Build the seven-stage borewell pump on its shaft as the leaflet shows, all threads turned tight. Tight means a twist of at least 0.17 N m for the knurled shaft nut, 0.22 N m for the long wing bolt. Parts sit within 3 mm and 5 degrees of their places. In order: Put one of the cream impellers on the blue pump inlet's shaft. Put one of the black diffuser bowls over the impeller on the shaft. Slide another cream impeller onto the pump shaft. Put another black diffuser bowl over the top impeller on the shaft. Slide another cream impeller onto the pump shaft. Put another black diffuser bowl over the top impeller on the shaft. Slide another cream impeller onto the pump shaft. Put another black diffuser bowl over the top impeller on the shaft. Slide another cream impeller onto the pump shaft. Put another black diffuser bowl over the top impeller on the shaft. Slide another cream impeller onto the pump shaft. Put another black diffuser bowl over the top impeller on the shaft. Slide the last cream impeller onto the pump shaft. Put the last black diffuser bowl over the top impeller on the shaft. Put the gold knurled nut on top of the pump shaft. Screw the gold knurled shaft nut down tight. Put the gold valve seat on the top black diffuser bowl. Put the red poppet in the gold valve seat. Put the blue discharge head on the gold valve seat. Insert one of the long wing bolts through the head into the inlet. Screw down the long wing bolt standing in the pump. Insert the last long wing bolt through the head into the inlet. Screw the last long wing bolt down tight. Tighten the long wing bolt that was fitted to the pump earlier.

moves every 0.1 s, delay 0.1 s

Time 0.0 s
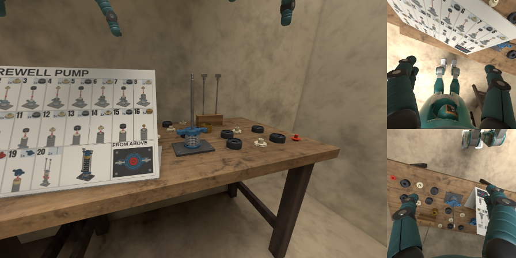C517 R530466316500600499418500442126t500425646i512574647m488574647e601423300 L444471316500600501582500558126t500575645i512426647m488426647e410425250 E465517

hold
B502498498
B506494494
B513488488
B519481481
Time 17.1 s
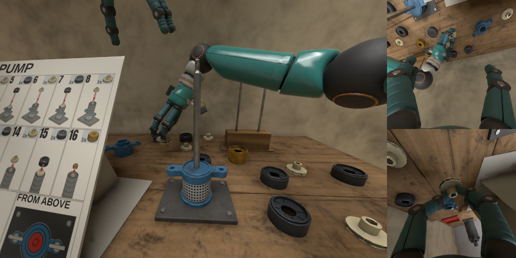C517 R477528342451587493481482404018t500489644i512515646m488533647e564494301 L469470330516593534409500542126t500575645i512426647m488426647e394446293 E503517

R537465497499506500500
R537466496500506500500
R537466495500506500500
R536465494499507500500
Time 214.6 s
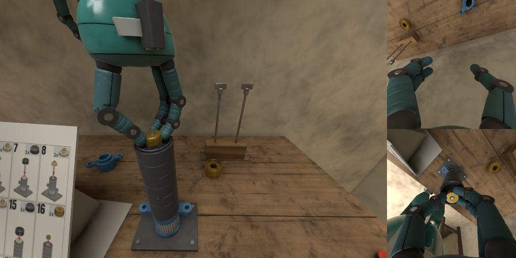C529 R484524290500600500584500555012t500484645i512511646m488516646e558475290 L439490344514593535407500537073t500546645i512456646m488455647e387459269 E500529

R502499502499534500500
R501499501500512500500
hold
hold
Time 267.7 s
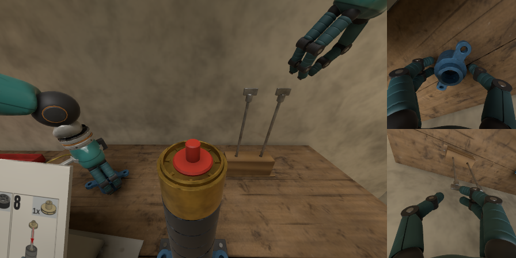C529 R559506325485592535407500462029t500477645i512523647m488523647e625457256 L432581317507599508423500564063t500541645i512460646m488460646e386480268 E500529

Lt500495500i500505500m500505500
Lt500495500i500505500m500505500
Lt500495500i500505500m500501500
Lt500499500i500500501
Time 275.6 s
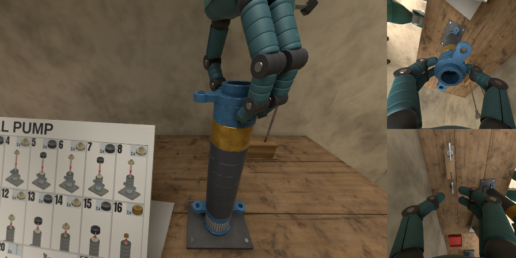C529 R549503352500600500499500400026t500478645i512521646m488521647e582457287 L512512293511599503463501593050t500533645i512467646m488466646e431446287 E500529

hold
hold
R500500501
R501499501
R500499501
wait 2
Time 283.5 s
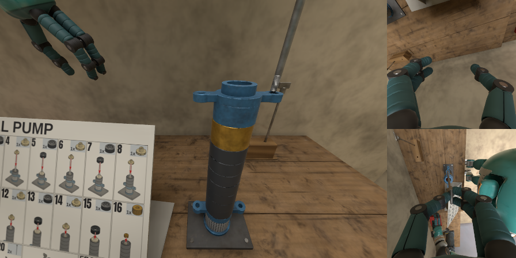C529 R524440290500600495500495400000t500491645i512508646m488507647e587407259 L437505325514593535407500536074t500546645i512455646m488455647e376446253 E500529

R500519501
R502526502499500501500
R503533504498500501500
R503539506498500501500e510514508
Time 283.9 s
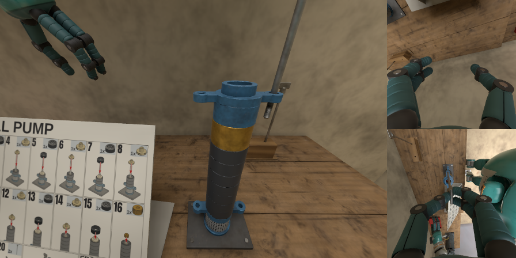C529 R525452290500600494500494400000t500491645i512508646m488507647e591411261 L437505325514593535407500536074t500546645i512455646m488455647e376446253 E500529

R502543505498500501500e509514507
R502546503498500501500e510515507
R501546502e509516508
R501545501e506516509
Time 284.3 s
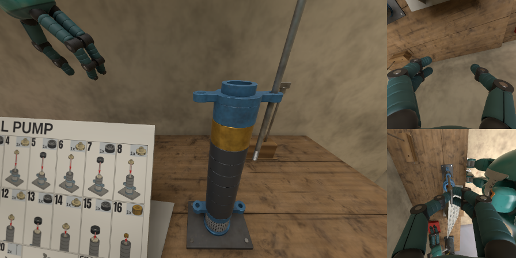C529 R526472292498600491500491400000t500491645i512508646m488507647e595417265 L437505325514593535407500536074t500546645i512455646m488455647e376446253 E500529

R500544500e506515508
R500539499e503512507
R500535500e503512507
R500527500e501510506
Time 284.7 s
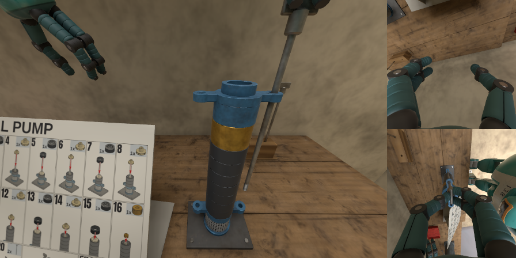C529 R526490292498600491500491400000t500491645i512508646m488507647e596423269 L437505325514593535407500536074t500546645i512455646m488455647e376446253 E500529

R500518500e500506504
R500509500
hold
R500499500
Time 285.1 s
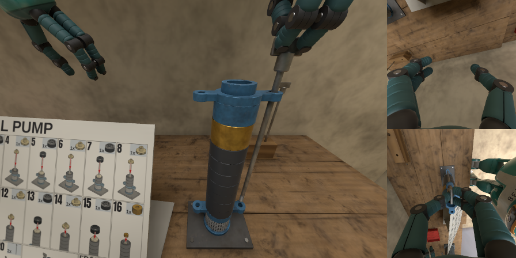C529 R526495292498600491500491400000t500491645i512508646m488507647e596425270 L437505325514593535407500536074t500546645i512455646m488455647e376446253 E500529

hold
R500501500
R500504500
R500508500
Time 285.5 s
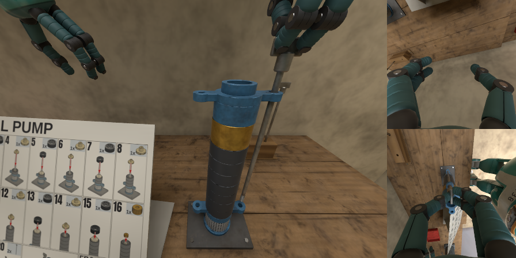C529 R526495292498600491500491400000t500491645i512508646m488507647e596425270 L437505325514593535407500536074t500546645i512455646m488455647e376446253 E500529

R500508500
R500507500
R500505500
R500505500500501500500
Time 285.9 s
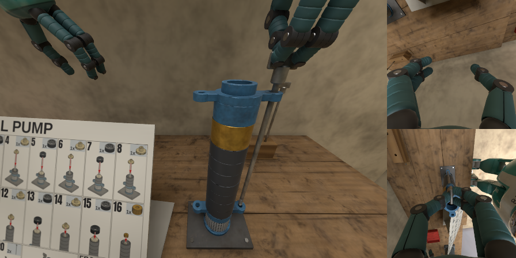C529 R526499292498600491501491400000t500491645i512508646m488507647e596427271 L437505325514593535407500536074t500546645i512455646m488455647e376446253 E500529

R500503498500504500500
R499501497500507500500
R499501500500511500500
R501501503500515499500e499496498
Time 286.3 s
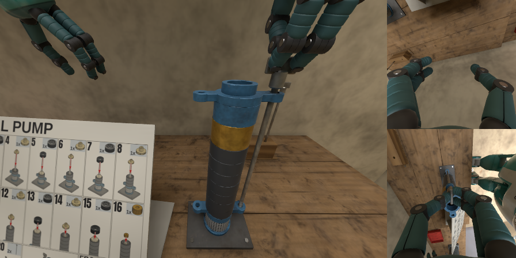C529 R525500291497600491490491401000t500492645i512508646m488508647e596427271 L437505325514593535407500536074t500546645i512455646m488455647e376446253 E500529

R503501503500517500500
R504501502500518500500
R503501502500518500500t500529481m500472483
R502502502500517500500
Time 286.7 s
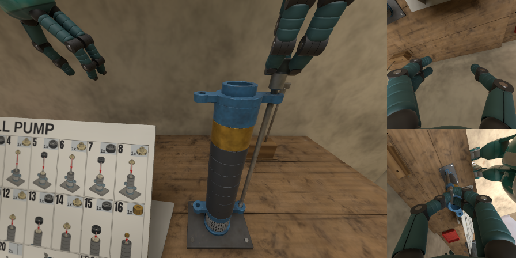C529 R525500291495600492465491407000t500492645i512508646m488508647e597425269 L437505325514593535407500536074t500546645i512455646m488455647e376446253 E500529

R502502502500511500500
hold
hold
R501502501t500523487i500480490m500478488
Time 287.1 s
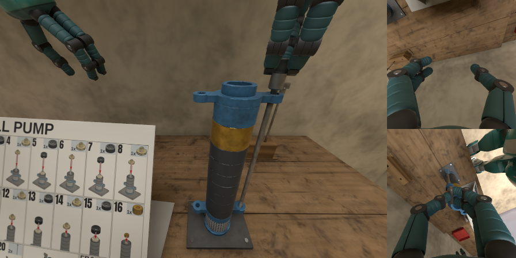C529 R525500291494600493456491410000t500492645i512508646m488508647e597425269 L437505325514593535407500536074t500546645i512455646m488455647e376446254 E500529

R499501500t500508496i500493497m500492497e498496499
Rt500499500i500501500m500501500
Rt500498500i500502500m500502500
Rt500497500i500503500m500503500
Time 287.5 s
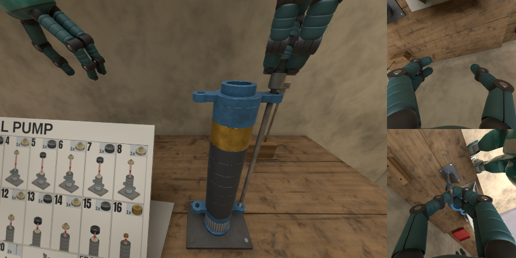C529 R525500291494600493456491411003t500489645i512510647m488510647e596424269 L437505325514593535407500536074t500546645i512455646m488455647e376446253 E500529

R500500500t500497500i500504500m500504500
Rt500487500i500512500m500513499
R500499499502500499500t500481500i500515500m500516499
R499499499503500498500t500487500m500513500
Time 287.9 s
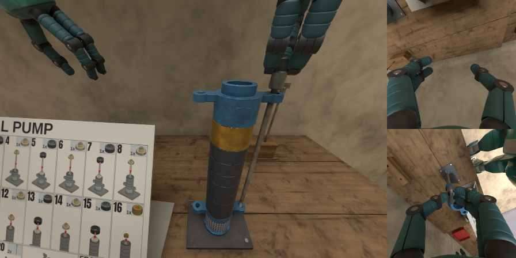C529 R525500291495600494456493410025t500478645i512520647m488520646e596424269 L437505325514593535407500536074t500546645i512455646m488455647e376446253 E500529

R499499500503500498500
R500499500502500498500
R500500500502500498500m500501500
R500500500503500498500
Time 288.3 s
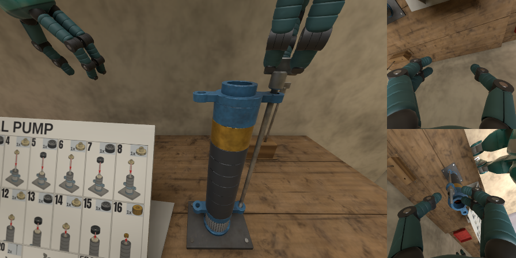C529 R525500291498600498456497410038t500472645i512527647m488527647e595422268 L437505325514593535407500536074t500546645i512455646m488455647e376446253 E500529

R500500500502500498500
hold
R500500500
hold
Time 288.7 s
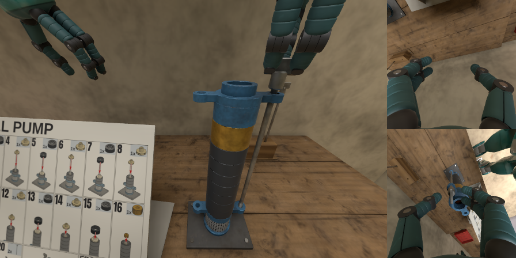C529 R525500291500600500456500410038t500472645i512527647m488527647e594422269 L437505325514593535407500536074t500546645i512455646m488455647e376446253 E500529

hold
R505499491
R508499482
R503499477501498500500
R493500477500496500500
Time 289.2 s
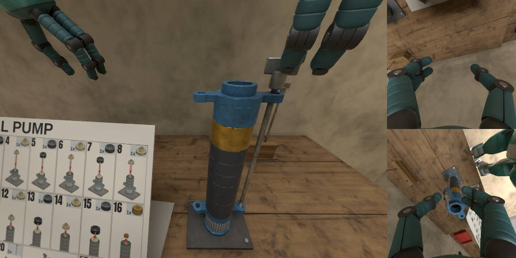C529 R527499284500600501457500410039t500471645i512527647m488527647e597421266 L437505325514593535407500536074t500546645i512455646m488455647e376446253 E500529

R483500484499496500500t500501500e485493504
R477501495499496500500t500503500
R479500509500496500500t500504500
R485500521501496501500t500504500
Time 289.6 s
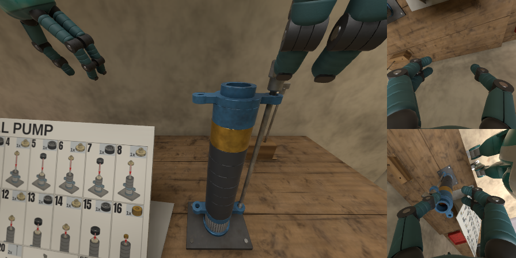C529 R519500282500600500462500407037t500473645i512527647m488527647e590420269 L437505325514593535407500536074t500546645i512455646m488455647e376447253 E500529

R501501524500496500500
R515501521500495500500t500498501
R524501509500496500500t500495501
R525501495500496500500t500494501e522500487
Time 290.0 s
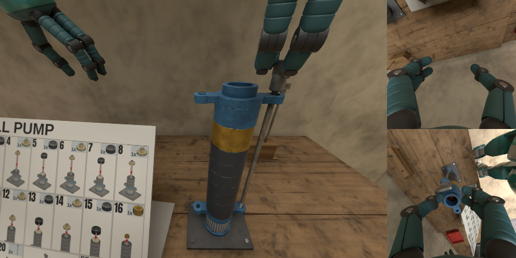C529 R522500289500600500468500405033t500477645i512527647m488527647e591422270 L437506325514593535407500536074t500546645i512455646m488455647e376447253 E500529

R517501483500496500500t500494501
R505500477500496500500
R491500480500496500500
R481500487500497500500t500503499
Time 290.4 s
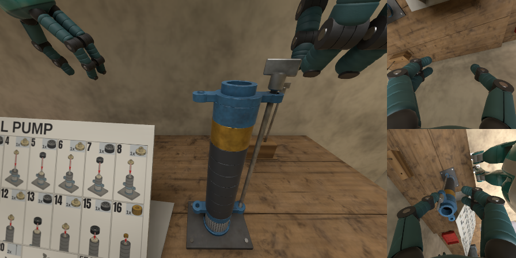C529 R526500281500600500474500403043t500467647i512527647m488527647e597421266 L437505325514593535407500536074t500546645i512455646m488455647e376446253 E500529

R477500501500497500500t500505499
R480500514500495500500t500506499
R491500523500495500500e491502507
R506501525500496500500t500499500
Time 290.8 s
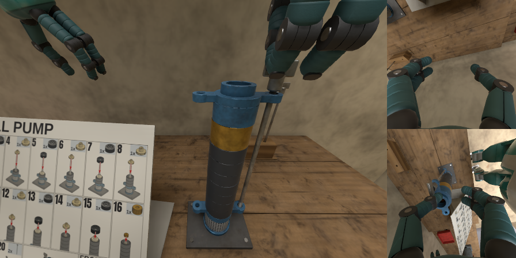C529 R519500283500600500479500402035t500475645i512527647m488527647e591421270 L437505325514593535407500536074t500546645i512455646m488455647e376446254 E500529

R519501517500496500500t500497500
R526501505500496500500t500495501
R522500490500496500500t500495501
R513500480500496500500t500497501
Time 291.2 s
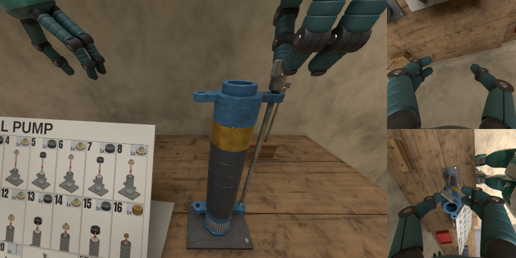C529 R527500288500600500485500401038t500472645i512527647m488527647e596423268 L437505325514593535407500536074t500546645i512455646m488455647e376446253 E500529

R499500478500496500500
R486501481500497500500e489492502
R478501493500496500500t500504499
R477500506500496500500t500505499
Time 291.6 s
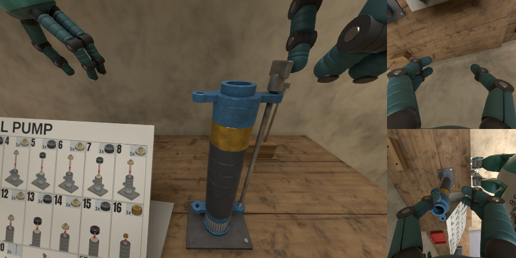C529 R524500280501600500491500400040t500470646i512527647m488527647e595421267 L437505325514593535407500536074t500546645i512455646m488455647e376446253 E500529

R483500519500496501500t500503499
R496500526500495500500
R512500522500495500500t500497501
R523501513500496500500t500495502
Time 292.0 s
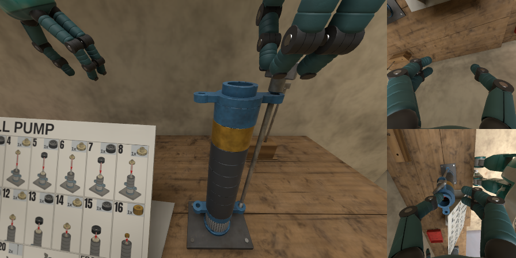C529 R523500287500600500498500400034t500476644i512527647m488527647e594424270 L437505325514593535407500536074t500546645i512455646m488455647e376446253 E500529

R524501499500497500500e522502488
R520501486500497500500t500496501e520497485
R507500478500496500500
R493500477500496500500t500501500
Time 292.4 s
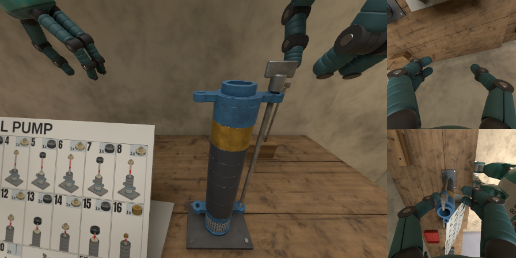C529 R530500283500600500504500400042t500468646i512527647m488527647e601424265 L437505325514593535407500536074t500546645i512455646m488455647e376446253 E500529

R482500486500496500500t500503499
R476500498500496500500t500505499
R478500512500496501500t500505499
R488500523500496500500t500501500
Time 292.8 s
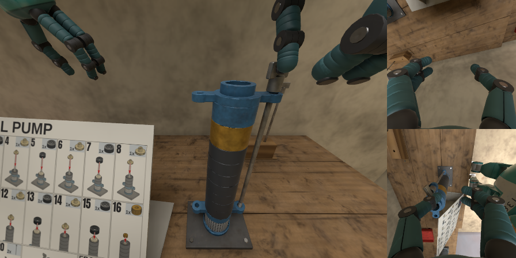C529 R522500281500600500509500400035t500475645i512527647m488527647e594423270 L437505325514593535407500536074t500546645i512455646m488455647e376446253 E500529

R503500525500495500500e501505503
R516501520500495500500t500496501e512504496
R524501507500496500500t500495501e520504490
R524501497500497500500t500495501e523503487
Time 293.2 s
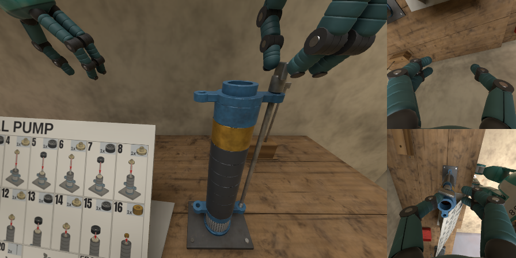C529 R527500288500600500516500401037t500473645i512527647m488527647e598425269 L437505325514593535407500536074t500546645i512455646m488455647e376446253 E500529

R511499500
R496500507
R487500509
R486501507t500501500
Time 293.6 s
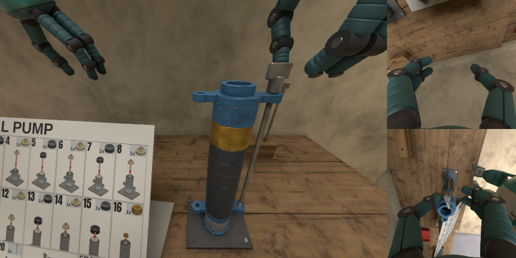C529 R527500290500600500518500402040t500470646i512527647m488527647e598426269 L437505325514593535407500536074t500546645i512455646m488455647e376446253 E500529

R491501504t500502500
hold
hold
hold
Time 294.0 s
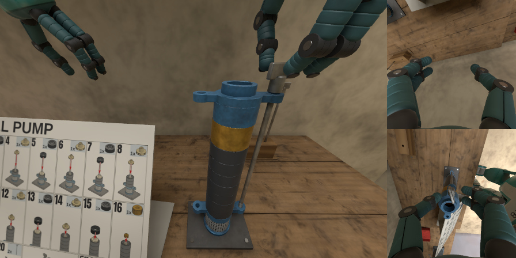C529 R525501291500600500517500402038t500472646i512527647m488527647e595426270 L437505325514593535407500536074t500546645i512455646m488455647e376446253 E500529

R500499500t500505500i500496500m500495500
R500496500t500506500i500495500
R500490500i500495500m500495500
R501484501500501500500t500508498i500494499m500494499
R504484505500506500500t500502500i500499500m500499500
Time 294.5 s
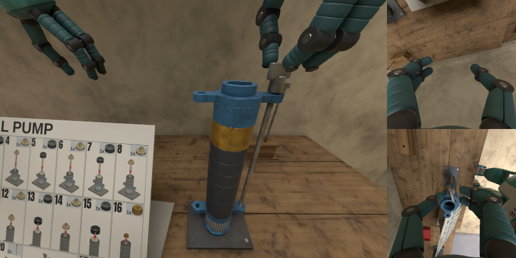C529 R525497291500600500517500401028t500478646i512522647m488522647e596424269 L437505325514593535407500536074t500546645i512455646m488455647e376446253 E500529

R507486510500514500500t500499500m500499500
R511491516500524501500i500501500m500501500e504494493
R515495521500531500500e504495494
R517498523500535500500e504498496
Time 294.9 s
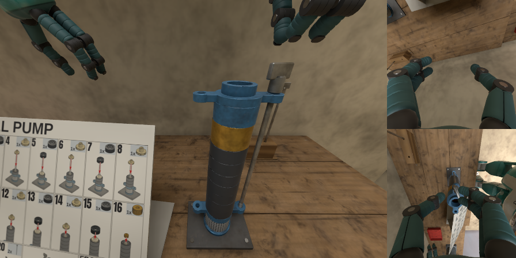C529 R529492296500600500490500401026t500478645i512521646m488521646e598422267 L437505325514593535407500536074t500546645i512455646m488455647e376446253 E500529

R517499523499536500500e503500498
R517499524500536500500e502498497
R517501524500536500500
R517501523500536500500
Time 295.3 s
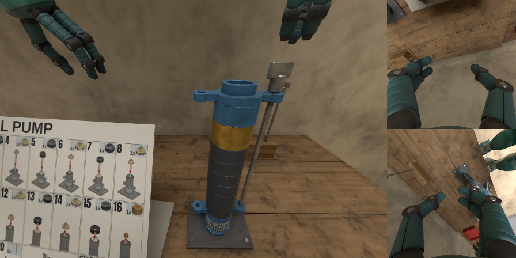C529 R536492307500600500439500421026t500478646i512521646m488521646e599422266 L437505325514593535407500536074t500546645i512455646m488455647e376446253 E500529

R517503523499537500500
R517502524500537500500e497500502
R517502524500536500500e496499502
R516502523500536500500e495499503
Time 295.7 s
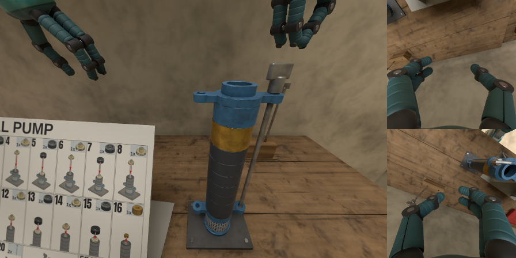C529 R544493317500600500406500466026t500478646i512521646m488521646e598423267 L437505325514593535407500536074t500546645i512455646m488455647e376446253 E500529

R516504523500536500500e495502505
R516502524500536500500e495502505
R517501524500536500500e493501505
R517504523500536500500e493504507
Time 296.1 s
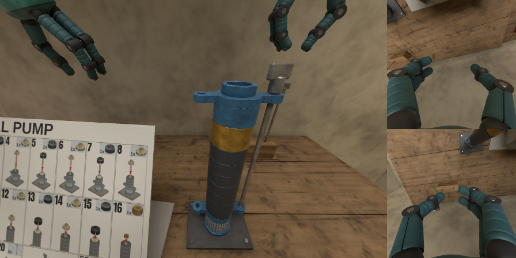C529 R551494328500600500402500521026t500478646i512521646m488521646e595424269 L437505325514593535407500536074t500546645i512455646m488455647e376446253 E500529

R516502523500536500500e492503507
R517505523500537500500e491505509
R517505524500537500500e491506509
R516501524500536501500e489506509
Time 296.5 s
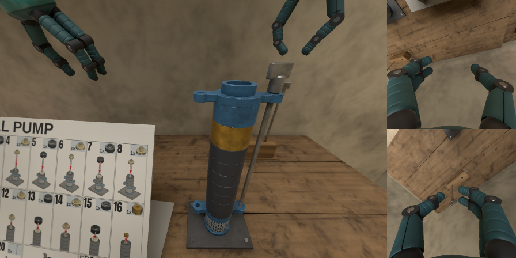C529 R559495338500600500429500570026t500478646i512521646m488521646e592425273 L437505325514593535407500536074t500546645i512455646m488455647e376446253 E500529

R516506523500536500500e488510512
R517505523500536500500e488511511
R516510521499535500500e487514513
R512512517500528500500
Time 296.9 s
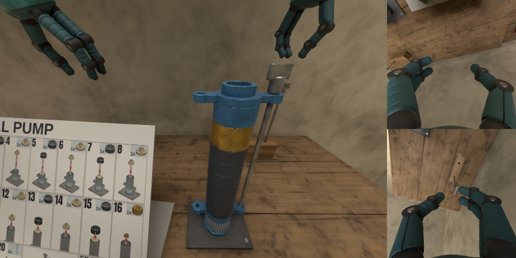C529 R566498349500600500476500597026t500478646i512521646m488521646e586431278 L437505325514593535407500536074t500546645i512455646m488455647e376446253 E500529

R507517511500520500500
R504510505501511500500
R501504501
hold
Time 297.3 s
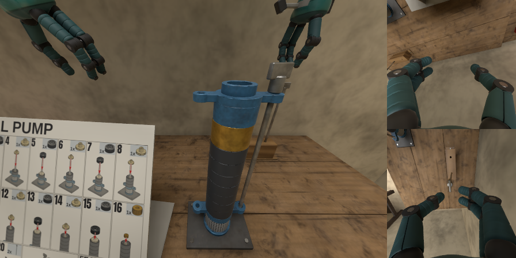C529 R569502353500600500502500600026t500478646i512521646m488521646e585434280 L437505325514593535407500536074t500546645i512455646m488455647e376446253 E500529

hold
R498508498
R497516497500499500500
R498521498
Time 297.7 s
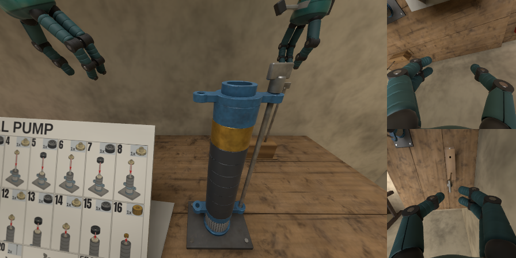C529 R568505352500600500501500600026t500478646i512521646m488521646e586435280 L437505325514593535407500536074t500546645i512455646m488455647e376446253 E500529

R499523499500499500500
R499521500
R500516500
R500508500
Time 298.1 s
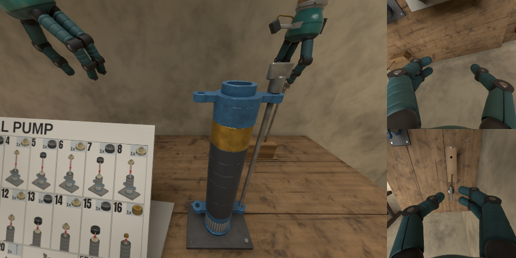C529 R568514352500600500500500600026t500478646i512521646m488521646e586439281 L437505325514593535407500536074t500546645i512455646m488455647e376446253 E500529

hold
hold
hold
Rt500504500i500496500m500496500
Rt500505500
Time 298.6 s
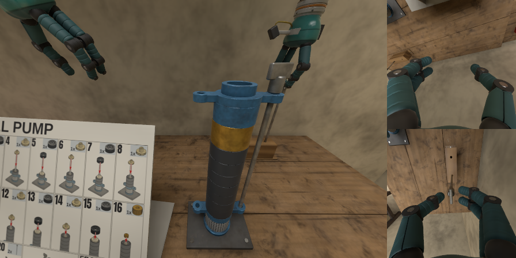C529 R568515352500600500500500600025t500478645i512521646m488521646e587439281 L437505325514593535407500536074t500546645i512455646m488455647e376446253 E500529

Rt500505500i500496500m500496500
Rt500505500i500496500m500495500
Rt500505500i500496500
Rt500505500i500496500m500495500
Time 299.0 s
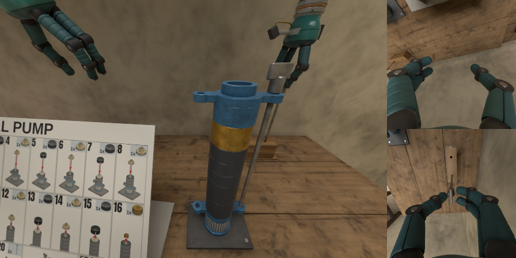C529 R568515352500600500500500600013t500485645i512515646m488515646e587439281 L437505325514593535407500536074t500546645i512455646m488455647e376446253 E500529

Rt500505500i500496500m500495500
Rt500505500i500496500m500495500
Rt500505500i500496500m500495500
Rt500503500i500495500m500499500
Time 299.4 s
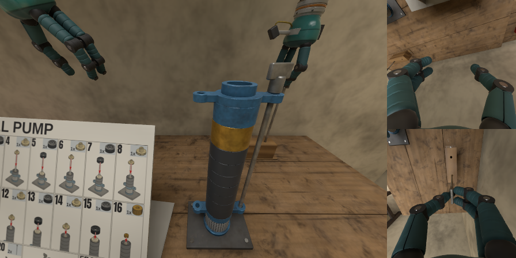C529 R568515352500600500500500600004t500490646i512512646m488511647e587439281 L437505325514593535407500536074t500546645i512455646m488455647e376446253 E500529

Rt500502499i500499499m500499499
Rt500513493i500491496m500490495
Rt500525485i500482491m500480490
Rt500532479i500475487m500474486
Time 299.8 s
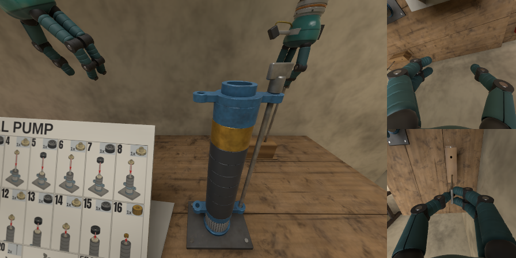C529 R568515352500600500500500600001t500492645i512510646m488510646e587439281 L437505325514593535407500536074t500546645i512455646m488455647e376446253 E500529

Rt500530480
Ri500476487
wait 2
R500497500
R500492499
R500482499
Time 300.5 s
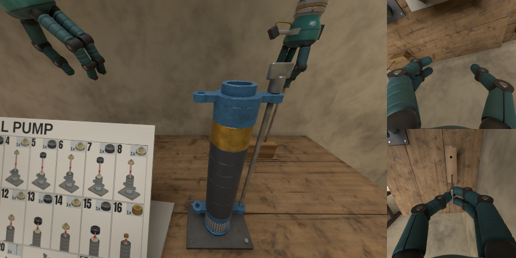C529 R568515352500600500500500600000t500493645i512510646m488509646e587438281 L437505325514593535407500536074t500546645i512455646m488455647e376446253 E500529

R500473500
R498465500
R496461498e494483495
R492459495e492480494
